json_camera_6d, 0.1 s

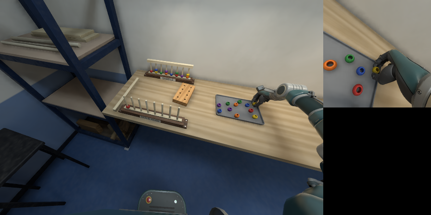R 608 -24 702, 1 65 76, 36 -71 60, 15, tips 15 32 124, 23 62 125, 6 62 125, -10 40 64, -21 39 58. Base. Camera 1418, 0 -65 -76
{"arm": {"position": [0.608, -0.024, 0.702], "rotation": [-0.932, -0.272, 0.241, 0.364, -0.709, 0.605], "gripper": 0.015, "thumb": [0.015, 0.032, 0.124], "index": [0.023, 0.062, 0.125], "middle": [0.006, 0.062, 0.125], "ring": [-0.010, 0.040, 0.064], "little": [-0.021, 0.039, 0.058]}, "base": [0.000, 0.000, 0.000]}

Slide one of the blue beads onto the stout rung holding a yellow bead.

{"arm": {"position": [0.609, -0.023, 0.702], "rotation": [-0.931, -0.272, 0.242, 0.364, -0.708, 0.605], "gripper": 0.000, "thumb": [0.016, 0.040, 0.121], "index": [0.022, 0.057, 0.124], "middle": [0.006, 0.057, 0.123], "ring": [-0.010, 0.040, 0.061], "little": [-0.020, 0.040, 0.055]}, "base": [0.000, 0.000, 0.000]}
